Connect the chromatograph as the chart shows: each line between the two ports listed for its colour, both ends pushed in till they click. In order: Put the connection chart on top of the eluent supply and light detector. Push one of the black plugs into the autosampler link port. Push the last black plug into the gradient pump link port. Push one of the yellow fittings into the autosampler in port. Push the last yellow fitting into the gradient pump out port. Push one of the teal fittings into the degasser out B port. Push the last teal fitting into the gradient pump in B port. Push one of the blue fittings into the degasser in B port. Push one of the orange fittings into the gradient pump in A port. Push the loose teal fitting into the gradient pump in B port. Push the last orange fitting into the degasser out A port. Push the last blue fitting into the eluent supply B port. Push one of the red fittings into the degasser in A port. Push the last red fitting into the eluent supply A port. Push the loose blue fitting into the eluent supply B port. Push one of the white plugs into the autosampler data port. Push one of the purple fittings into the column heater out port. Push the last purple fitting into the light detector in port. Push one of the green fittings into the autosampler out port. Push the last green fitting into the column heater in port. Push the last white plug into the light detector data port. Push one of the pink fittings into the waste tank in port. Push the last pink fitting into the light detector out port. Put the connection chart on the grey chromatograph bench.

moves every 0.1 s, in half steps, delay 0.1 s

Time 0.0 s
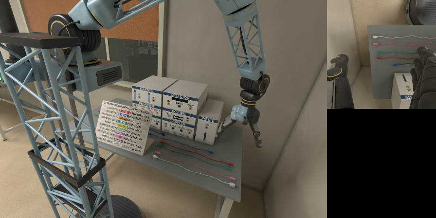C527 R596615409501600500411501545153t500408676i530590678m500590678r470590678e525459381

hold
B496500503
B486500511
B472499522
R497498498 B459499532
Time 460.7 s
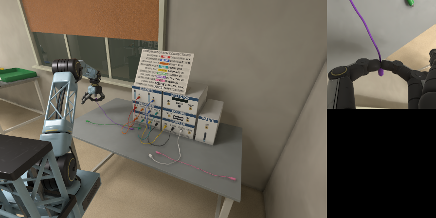C527 R350648589482595527406492467000t500486658i530613666m500507660r470612666e377552459

R495368491i500502498r500502499e500474476
R495366491m500495497r500502499
R494368487i500503498r500502499
R494368478r500501499
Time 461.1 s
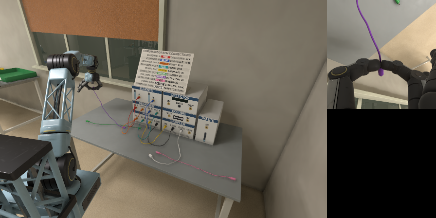C527 R349620587482595526406491467000t500486658i530614665m500507660r470616665e377547454

R497376457r500504497
R501384438e500450442
R504406414498502501500e497436420
R507428398497504503500e504428404
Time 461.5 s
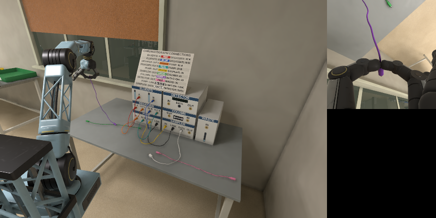C527 R349595577482595527406491468000t500486658i530616664m500507660r470618663e378536442

R513450390497506503500
R517466386496508501500
R525478385496508501500
R537482385494510502500
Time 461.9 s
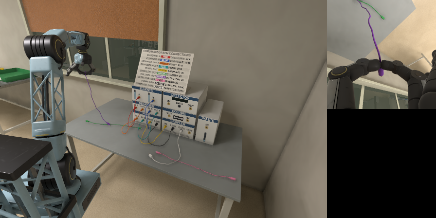C527 R352585554481595526405489472000t500486658i530616664m500507660r470619662e382521418

R556484385495510504500
R571488390495512504500
R586492398494512505500
R598496409493512504500
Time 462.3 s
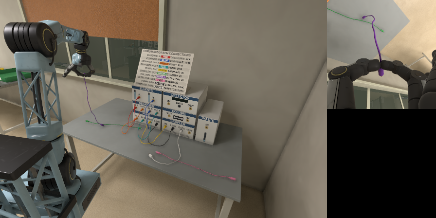C527 R364582530481594526403486480000t500486658i530616664m500507660r470619662e390513394

R605498416493514504500
R610498422494514505500
R613500425494514505500
R617502430495514504500
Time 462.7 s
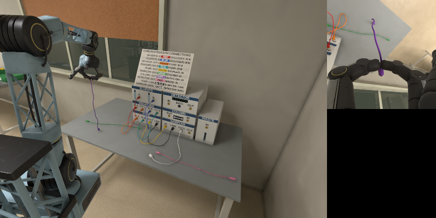C527 R386582512479594526402481490000t500486658i530616664m500507660r470619662e396510378

R616502433495514504500
R618500434495514507500
R619502438495514507500
R621502441495514504500
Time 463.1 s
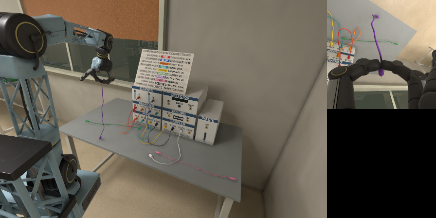C527 R411582498477594526403476501000t500486658i530616664m500507660r470619662e399510368

R623502443495514504500
R624502444495514504500
R624504447498514504500
R624504450498512504500
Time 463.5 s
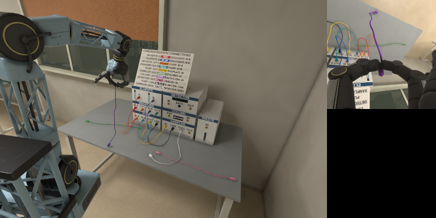C527 R437583486476593526404472511000t500486658i530616664m500507660r470619662e400510366

R624510453498512504500
R625524457495512504500
R620542467497510503500
R613562481497510503500
